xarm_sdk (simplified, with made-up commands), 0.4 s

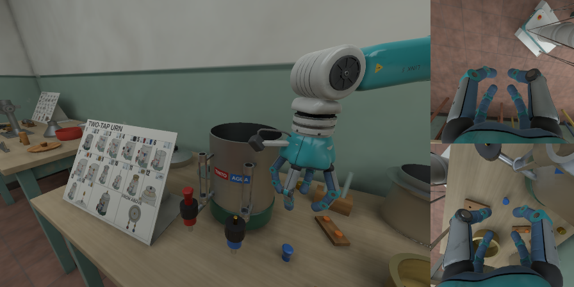R 294 -312 193, -1 1 -100, 21 -98 -1, 51, tips 0 -33 123, 32 0 123, 0 32 123, -32 0 123. L 354 354 332, 0 -1 -100, -10 -100 1, 30, tips 0 22 123, 22 0 123, 0 -22 123, -22 0 123. Base. Camera 156 -47 396, 80 -48 -35, -51 -86 0
right.set_servo_cartesian([294.5, -311.8, 192.9, -179.6, 0.3, 11.9])
right.set_gripper_position(346)
right.move_thumb(0.0, -32.5, 122.9)
right.move_index(32.3, 0.0, 123.1)
right.move_middle(0.0, 32.2, 123.3)
right.move_ring(-32.2, 0.0, 123.1)
left.set_servo_cartesian([353.8, 353.6, 331.9, 179.6, 0.2, -5.7])
left.set_gripper_position(202)
left.move_thumb(0.0, 21.7, 123.2)
left.move_index(21.6, 0.0, 123.1)
left.move_middle(0.0, -21.7, 122.7)
left.move_ring(-21.8, 0.0, 122.7)
base.move(0.0, 0.0, 0.0)

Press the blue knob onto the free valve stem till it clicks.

right.set_servo_cartesian([292.7, -322.4, 119.3, -179.6, -0.1, 42.5])
right.set_gripper_position(349)
right.move_thumb(0.0, -32.9, 122.8)
right.move_index(32.1, 0.0, 123.0)
right.move_middle(0.0, 32.3, 123.3)
right.move_ring(-32.3, 0.0, 123.1)
left.set_servo_cartesian([353.8, 353.5, 331.9, 179.6, 0.2, -5.7])
left.set_gripper_position(205)
left.move_thumb(0.0, 22.2, 122.7)
left.move_index(21.7, 0.0, 123.1)
left.move_ring(-21.7, 0.0, 122.8)
base.move(-0.3, 0.0, 0.0)
